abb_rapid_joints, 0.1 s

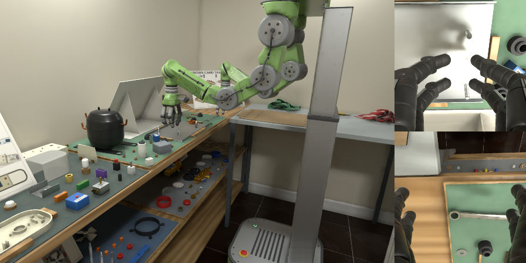R joints 20 -16 55 74 119 150 9, 442 -326 882, 0 0 -100, 0 100 0, 126, tips 18 -74 147, 18 74 147, -18 74 147, -18 -74 147. L joints -4 8 37 71 113 155 25, 538 172 899, 0 1 -100, 3 100 1, 25, tips 18 20 147, 18 -20 147, -18 -20 147, -18 20 146. Torso joints 729. Base. Camera -93 1272 1248, 39 -87 -29, -91 -42 2
T_ROB_R: MoveAbsJ [19.7,-16.0,55.3,74.1,118.6,149.7,8.8], vmax, fine, tool0;
T_ROB_R: g_MoveTo 126.1;
T_ROB_R: Set_thumb [18.4,-73.8,146.7];
T_ROB_R: Set_index [18.4,73.7,146.7];
T_ROB_R: Set_middle [-18.4,73.7,146.7];
T_ROB_R: Set_ring [-18.4,-73.6,146.7];
T_ROB_L: MoveAbsJ [-3.6,7.5,37.2,70.5,113.3,154.8,25.3], vmax, fine, tool0;
T_ROB_L: g_MoveTo 24.6;
T_ROB_L: Set_thumb [18.4,20.5,146.6];
T_ROB_L: Set_index [18.4,-20.2,146.6];
T_ROB_L: Set_middle [-18.4,-20.4,146.5];
T_ROB_L: Set_ring [-18.4,20.5,146.5];
Set_torso [728.5];
Set_base [0.0,0.0,0.0];

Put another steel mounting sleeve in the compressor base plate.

T_ROB_R: MoveAbsJ [19.7,-15.8,55.1,74.3,118.3,149.9,8.6], vmax, fine, tool0;
T_ROB_L: MoveAbsJ [2.3,11.9,31.7,71.8,113.5,154.7,44.2], vmax, fine, tool0;
T_ROB_L: Set_index [18.4,-20.3,146.6];
T_ROB_L: Set_middle [-18.4,-19.9,146.9];
T_ROB_L: Set_ring [-18.4,20.6,146.4];
Set_base [0.0,-0.1,0.0];
